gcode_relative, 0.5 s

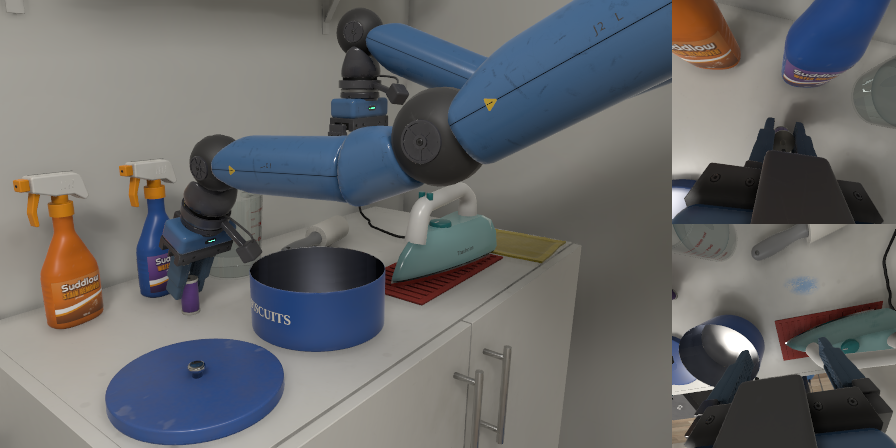R 677 10 1054, 0 0 -100, 0 -100 0, 94. L 800 284 903, 45 0 -89, 0 -100 0, 27. Camera 104 740 1217, 63 -73 -26, -76 -65 -1

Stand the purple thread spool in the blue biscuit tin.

T2 G91 G1 X0.1 Y-0.2 Z24.0 A0.0 B0.0 C0.0 S18.5
